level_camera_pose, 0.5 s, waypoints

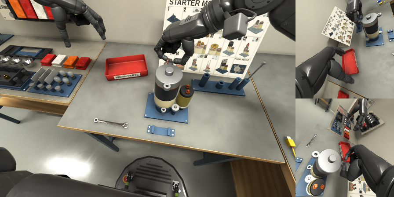R 62 247 296, -11 99 4, -91 -11 40, 8, tips 16 29 106, 19 61 108, 6 44 64, -10 41 57, -22 41 52. L -203 202 360, 1 100 0, -91 1 -42, 94, tips 15 8 124, 24 -101 125, 6 -102 125, -10 -41 66, -21 -39 59. Base. Camera 1266, -2 84 54, 100 3 0
R516562324489599504409489540008t500500500i500500500m500500500r500500500l500500500 L449551340501600500409501458094t500500500i500500500m500500500r500500500l500500500 B500500500

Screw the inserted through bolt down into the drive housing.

R515562323490599493420488441007t501502500i499502499m500499510r500499506l501499505 Li500501500l500501499
